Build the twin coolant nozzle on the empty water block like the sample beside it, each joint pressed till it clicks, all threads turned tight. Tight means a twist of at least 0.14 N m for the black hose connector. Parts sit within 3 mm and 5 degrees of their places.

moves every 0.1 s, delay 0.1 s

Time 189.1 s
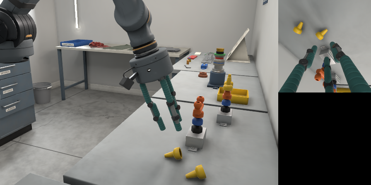C517 R518569403532595498407532517046e459452407

R495515486499502510500
hold
R499501499
hold
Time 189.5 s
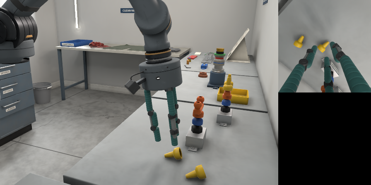C517 R516574396516599497404517520046e465457403

hold
R502509500500501500500
R503517500500502500500
R503520500500502500500
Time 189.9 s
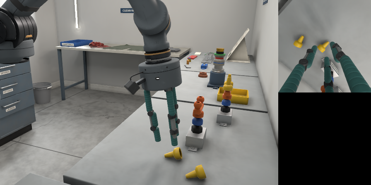C517 R516575396517599497404517521046e465458403

R503519500
R503517499
R503514499
R502508499
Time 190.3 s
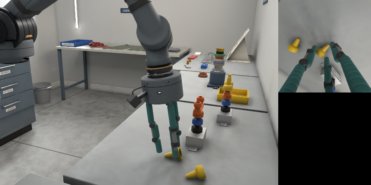C517 R517583396516599496404517522046e470464403

R500503500
hold
R500500500500500500460
R500500500500500500460
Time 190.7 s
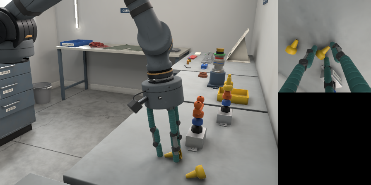C517 R518586396517599496404517522046e471465403

R500500500500500500460
R500500500500500500460
hold
hold
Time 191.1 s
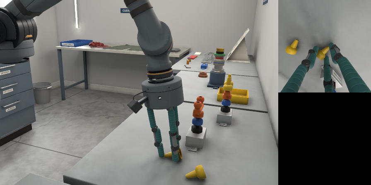C517 R518586396517599496404517522037e471465403

hold
hold
hold
hold
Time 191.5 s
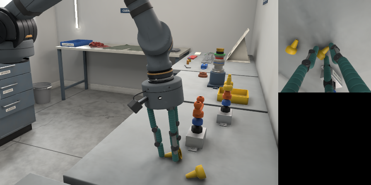C517 R518586396516599496404517522036e471465403

R500488500
R500476500
R496472501498497502500
R491475502496492505500
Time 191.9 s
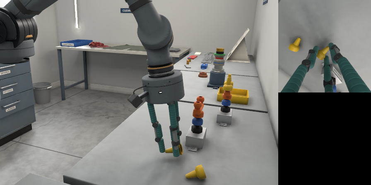C517 R518581396517598496404517522036e469462403

R481483503491481511500
R470489500486470518500
R468493493482463522500
R471493486478461524500
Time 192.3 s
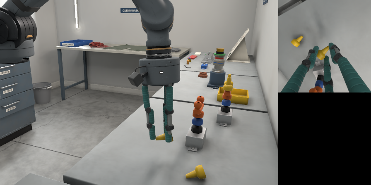C517 R510572397504599487400503494036e466458408

R480490479475460524500
R491485477473461522500
R503480477471462521500
R515475481469462519500
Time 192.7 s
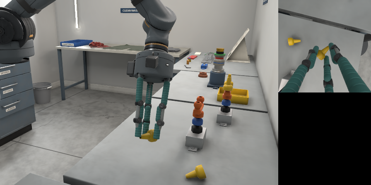C517 R501567388489587451425461447036e468461418

R528471489466462517500
R538469500465464514500
R544469514466466510500
R546471526467467507500
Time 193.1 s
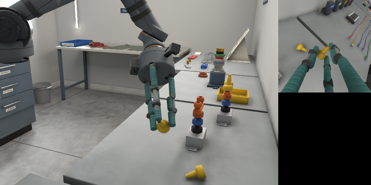C517 R511555383508554416471421447036e471470433

R543475537469470504500
R540479546472473501500
R534486553475476498500
R529492557477477497500
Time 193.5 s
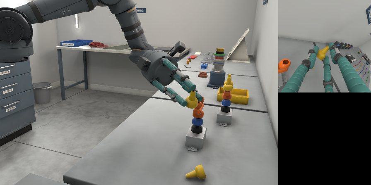C517 R530544398543516411493402480036e471483447

R522499558480479496500
R515507554483482495500
R508515538488487497500
R504520521494492498500
